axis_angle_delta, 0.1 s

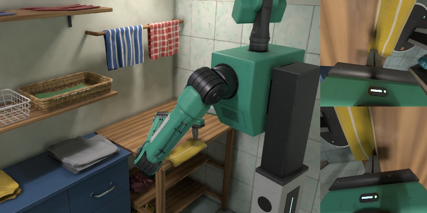R 511 -128 28, -10 -2 -99, 98 17 -10, 2. L 471 120 21, -11 -3 -99, -98 -17 11, 2. Base. Camera -667 1014 894, 74 -55 -38, -60 -80 0

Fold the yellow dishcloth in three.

right position: 0.2 0.0 0.2; rotation: -0.04 1.00 0.00 1.1; gripper: 0.0
left position: 0.1 0.0 0.5; rotation: -0.04 1.00 0.00 0.8; gripper: 0.0
base: 0.0 0.0 0.0
